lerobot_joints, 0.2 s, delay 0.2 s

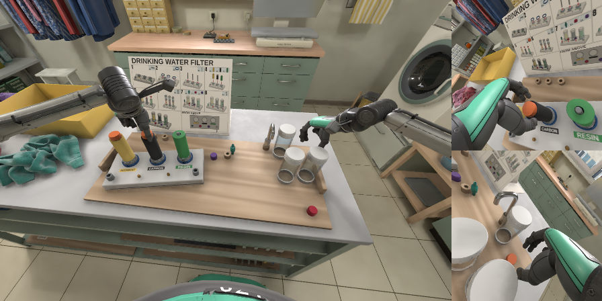R joints 65 57 -71 91 74 -49 3, 564 -232 955, 0 0 -100, 86 51 0, 43, tips 15 18 124, 24 76 125, 6 76 125, -10 40 66, -21 39 59. L joints 68 68 -68 118 45 -91 87, 480 313 1029, 0 0 -100, -77 -64 0, 45, tips 14 -17 124, 24 -75 126, 6 -77 125, -10 -40 60, -22 -41 54. Torso joints 334. Base. Head 7 45. Camera 100 10 1390, 67 9 -74, 12 -99 -1
{"right_j1.pos": 65.0, "right_j2.pos": 56.6, "right_j3.pos": -70.8, "right_j4.pos": 91.1, "right_j5.pos": 73.6, "right_j6.pos": -49.1, "right_j7.pos": 2.6, "right_grip.pos": 45, "right_thumb_x.pos": 14.9, "right_thumb_y.pos": 17.9, "right_thumb_z.pos": 124.1, "right_index_x.pos": 23.7, "right_index_y.pos": 76.3, "right_index_z.pos": 124.9, "right_middle_x.pos": 6.2, "right_middle_y.pos": 75.5, "right_middle_z.pos": 125.2, "right_ring_x.pos": -9.9, "right_ring_y.pos": 40.2, "right_ring_z.pos": 65.6, "right_little_x.pos": -21.2, "right_little_y.pos": 39.4, "right_little_z.pos": 59.4, "left_j1.pos": 67.8, "left_j2.pos": 68.3, "left_j3.pos": -68.1, "left_j4.pos": 118.2, "left_j5.pos": 44.7, "left_j6.pos": -91.1, "left_j7.pos": 86.7, "left_grip.pos": 46, "left_thumb_x.pos": 14.4, "left_thumb_y.pos": -16.6, "left_thumb_z.pos": 124.3, "left_index_x.pos": 23.7, "left_index_y.pos": -75.0, "left_index_z.pos": 125.7, "left_middle_x.pos": 6.3, "left_middle_y.pos": -77.2, "left_middle_z.pos": 125.1, "left_ring_x.pos": -10.0, "left_ring_y.pos": -39.9, "left_ring_z.pos": 60.5, "left_little_x.pos": -22.0, "left_little_y.pos": -40.8, "left_little_z.pos": 54.5, "t1.pos": 334.4, "forward.pos": 0.0, "left.pos": 0.0, "turn_left.pos": 0.0, "pan.pos": 7.1, "tilt.pos": 44.9}

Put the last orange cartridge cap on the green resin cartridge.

{"right_j1.pos": 61.4, "right_j2.pos": 51.8, "right_j3.pos": -72.3, "right_j4.pos": 85.0, "right_j5.pos": 70.5, "right_j6.pos": -44.2, "right_j7.pos": 2.3, "right_grip.pos": 46, "right_thumb_x.pos": 15.0, "right_thumb_y.pos": 17.4, "right_thumb_z.pos": 124.6, "right_index_x.pos": 23.7, "right_index_y.pos": 76.6, "right_index_z.pos": 125.9, "right_middle_x.pos": 6.2, "right_middle_y.pos": 76.9, "right_middle_z.pos": 125.1, "right_ring_x.pos": -9.9, "right_ring_y.pos": 40.2, "right_ring_z.pos": 66.5, "right_little_x.pos": -21.2, "right_little_y.pos": 38.4, "right_little_z.pos": 59.3, "left_j1.pos": 69.8, "left_j2.pos": 75.9, "left_j3.pos": -63.8, "left_j4.pos": 118.8, "left_j5.pos": 52.2, "left_j6.pos": -84.7, "left_j7.pos": 72.5, "left_grip.pos": 47, "left_thumb_x.pos": 14.5, "left_thumb_y.pos": -16.3, "left_thumb_z.pos": 124.3, "left_index_x.pos": 23.7, "left_index_y.pos": -75.6, "left_index_z.pos": 125.8, "left_middle_x.pos": 6.1, "left_middle_y.pos": -76.9, "left_middle_z.pos": 125.1, "left_ring_x.pos": -10.0, "left_ring_y.pos": -39.9, "left_ring_z.pos": 63.7, "left_little_x.pos": -21.0, "left_little_y.pos": -39.2, "left_little_z.pos": 58.4, "t1.pos": 334.4, "forward.pos": 0.0, "left.pos": 0.1, "turn_left.pos": 0.0, "pan.pos": 7.2, "tilt.pos": 44.9}
